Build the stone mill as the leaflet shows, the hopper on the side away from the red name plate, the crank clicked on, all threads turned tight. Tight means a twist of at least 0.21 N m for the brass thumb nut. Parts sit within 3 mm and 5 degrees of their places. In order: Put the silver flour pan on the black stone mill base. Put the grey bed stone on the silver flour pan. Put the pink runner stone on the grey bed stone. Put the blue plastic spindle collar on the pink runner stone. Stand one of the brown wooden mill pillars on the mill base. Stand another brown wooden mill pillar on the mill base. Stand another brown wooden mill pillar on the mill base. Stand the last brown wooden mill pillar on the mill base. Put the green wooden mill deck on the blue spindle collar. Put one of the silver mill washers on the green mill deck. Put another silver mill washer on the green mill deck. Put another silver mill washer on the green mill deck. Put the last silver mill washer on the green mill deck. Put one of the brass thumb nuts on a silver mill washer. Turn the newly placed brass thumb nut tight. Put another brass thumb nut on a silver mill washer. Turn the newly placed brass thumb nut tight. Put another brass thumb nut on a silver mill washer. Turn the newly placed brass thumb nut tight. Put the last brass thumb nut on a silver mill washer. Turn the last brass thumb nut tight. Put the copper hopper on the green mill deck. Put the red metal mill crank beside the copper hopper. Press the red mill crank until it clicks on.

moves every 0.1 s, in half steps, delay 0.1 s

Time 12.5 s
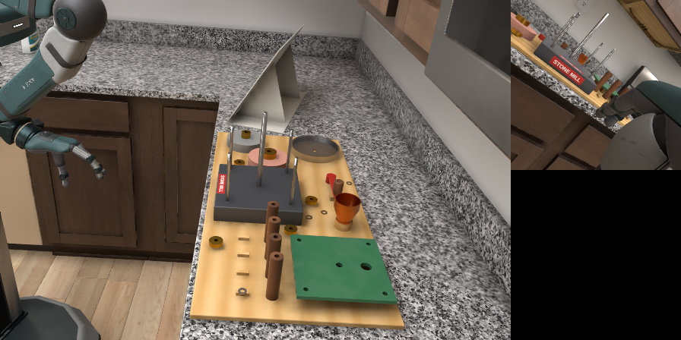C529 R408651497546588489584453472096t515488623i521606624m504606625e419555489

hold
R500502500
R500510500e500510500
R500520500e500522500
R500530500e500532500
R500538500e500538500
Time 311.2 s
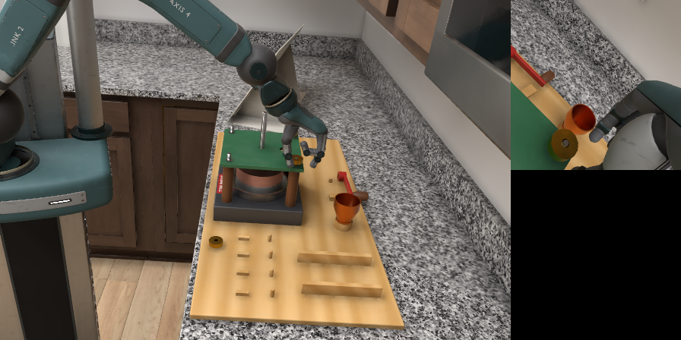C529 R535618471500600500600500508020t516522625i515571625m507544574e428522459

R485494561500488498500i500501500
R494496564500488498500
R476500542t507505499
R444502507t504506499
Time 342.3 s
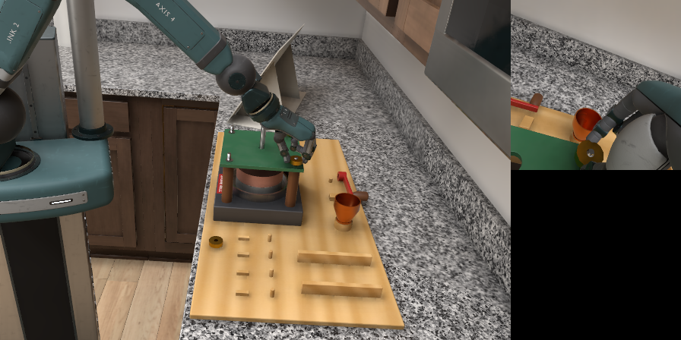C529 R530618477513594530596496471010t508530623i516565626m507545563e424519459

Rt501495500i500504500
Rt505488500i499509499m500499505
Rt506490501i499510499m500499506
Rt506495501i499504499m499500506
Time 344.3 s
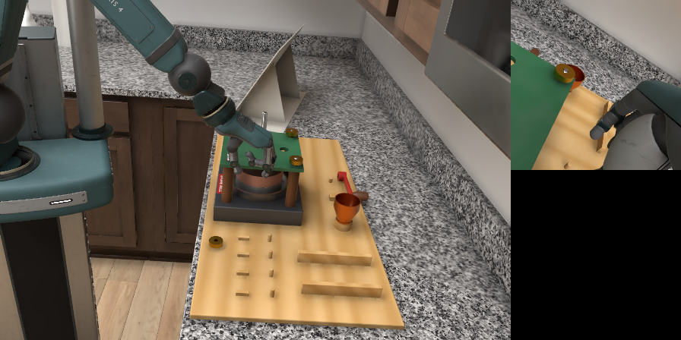C529 R507620461505599515598498481024t515519624i516574625m506543574e407512455

R426556453484490504500
R439568461486492504500
R453576469488494504500
R473574480
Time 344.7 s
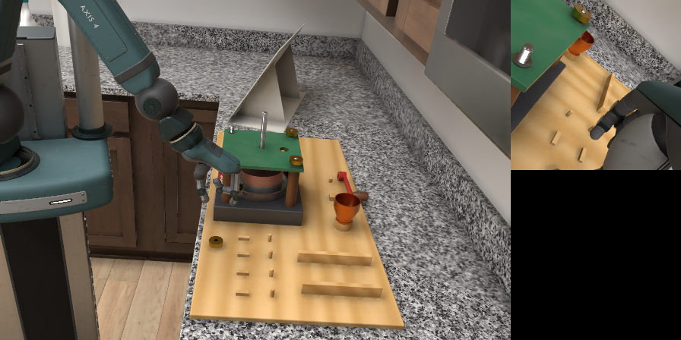C529 R491631452501600503599499488024t515519624i516574625m506543574e405512454

R486562488496498501500
R493544495
R498526498
R500512498
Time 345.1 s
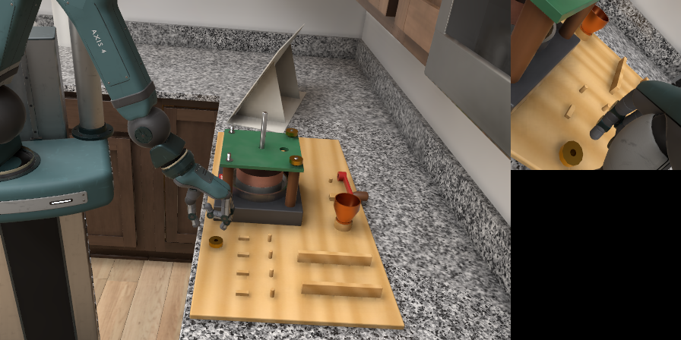C529 R487645449501600500599499490024t515519624i516574625m506543574e415515452

hold
hold
hold
R506508501
R512520500500500502500
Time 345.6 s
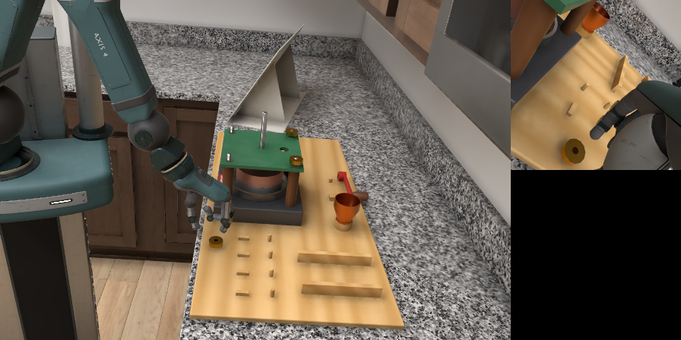C529 R487646449500600500599499490024t515519624i516574625m506543574e417516452

R516532500
R516536498
R510532498
R504520499
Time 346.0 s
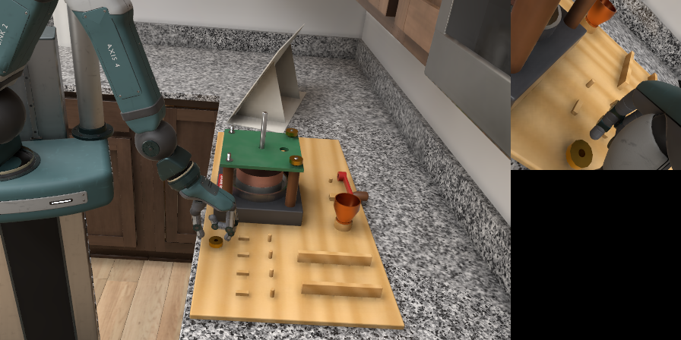C529 R490652449499600500599501490024t515519624i516574625m506543574e424519451

R500510500
hold
hold
hold
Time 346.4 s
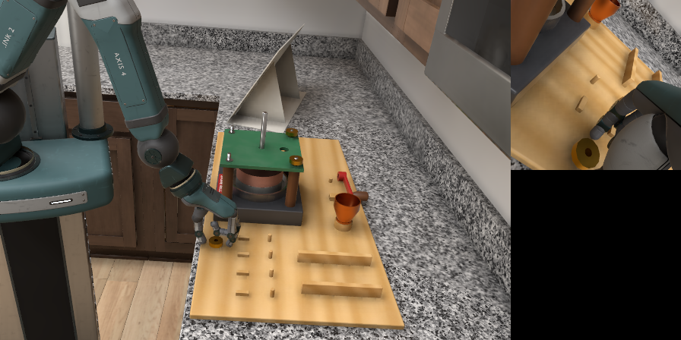C529 R491655448500600500599500490024t515519624i516574625m506543574e427521451

Rt501504500i500496500
hold
hold
Rt500503500i499496500
Rt500503500
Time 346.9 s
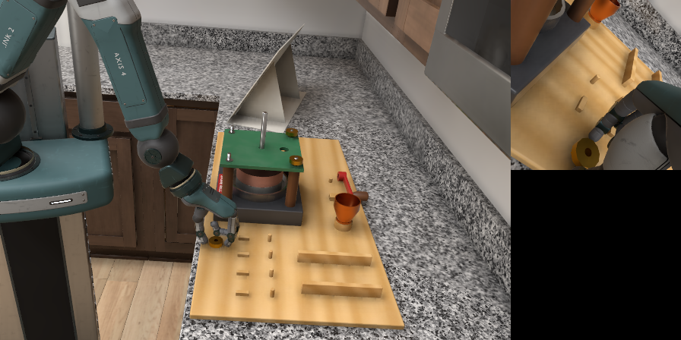C529 R490655448500600500599500490019t515523624i516571625m506543574e427521451

Rt500503500i500496500
Rt500503500i500496500
Rt500503500i500496500
Rt500501500i500498500
